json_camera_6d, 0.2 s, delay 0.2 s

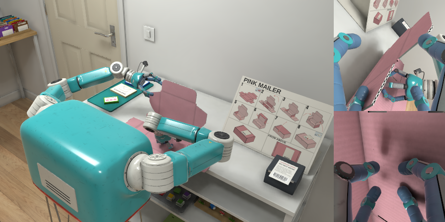R 14 134 1480, 33 41 85, -92 36 18, 36, tips 0 -25 123, 24 0 123, 0 24 123, -25 0 123. L -49 -106 1517, 88 43 -20, 23 -75 -63, 91, tips 0 53 123, 52 0 123, 0 -52 123, -52 0 123. Base. Camera 968, 1 -83 -56
{"right": {"position": [0.014, 0.134, 1.480], "rotation": [0.229, 0.838, -0.495, -0.917, 0.356, 0.178], "gripper": 0.036, "thumb": [0.000, -0.025, 0.123], "index": [0.024, 0.000, 0.123], "middle": [0.000, 0.024, 0.123], "ring": [-0.025, 0.000, 0.123]}, "left": {"position": [-0.049, -0.106, 1.517], "rotation": [0.418, -0.508, 0.753, 0.226, -0.745, -0.628], "gripper": 0.091, "thumb": [0.000, 0.053, 0.123], "index": [0.052, 0.000, 0.123], "middle": [0.000, -0.052, 0.123], "ring": [-0.052, 0.000, 0.123]}, "base": [0.000, 0.000, 0.000]}

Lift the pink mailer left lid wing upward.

{"right": {"position": [0.018, 0.127, 1.481], "rotation": [0.207, 0.841, -0.500, -0.949, 0.298, 0.109], "gripper": 0.026, "thumb": [0.000, -0.019, 0.121], "index": [0.016, 0.000, 0.120], "middle": [0.000, 0.016, 0.120], "ring": [-0.015, 0.000, 0.120]}, "left": {"position": [-0.009, -0.114, 1.581], "rotation": [0.355, -0.521, 0.776, 0.232, -0.755, -0.613], "gripper": 0.093, "thumb": [0.000, 0.053, 0.123], "index": [0.052, 0.000, 0.123], "middle": [0.000, -0.053, 0.123], "ring": [-0.053, 0.000, 0.123]}, "base": [0.000, 0.000, 0.000]}
